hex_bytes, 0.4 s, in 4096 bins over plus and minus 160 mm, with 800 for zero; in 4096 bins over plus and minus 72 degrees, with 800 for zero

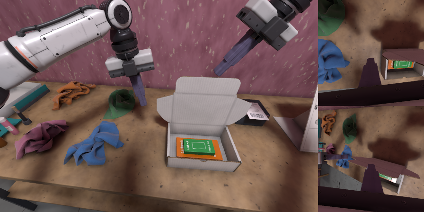R 183 178 376, -49 86 10, 87 50 -3, 0. L -57 293 370, 17 98 -1, 98 -17 9, 0. Base. Head -6 40. Camera 473, 0 65 76, 100 0 0

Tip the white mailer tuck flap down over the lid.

70D83184180881D7F2FFF800800800800800800FF7800800800800800
